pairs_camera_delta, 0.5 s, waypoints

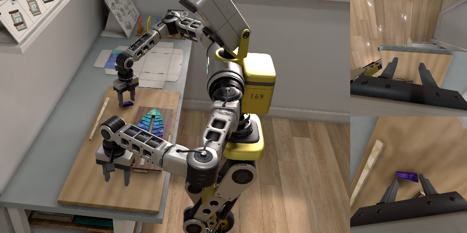R -224 -73 1828, -3 80 60, 72 -40 57, 56. L -186 202 1263, -3 80 60, -96 -18 19, 56. Base. Camera 1097, 3 -80 -60

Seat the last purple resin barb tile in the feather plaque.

R: position x=+0 y=+9 z=+7 rotation rx=+0.0 ry=-0.4 rz=+0.0 | L: position x=+0 y=+0 z=+0 rotation rx=-0.6 ry=+0.2 rz=+0.5 | base forward=+0 left=+0 turn_left=+0.0
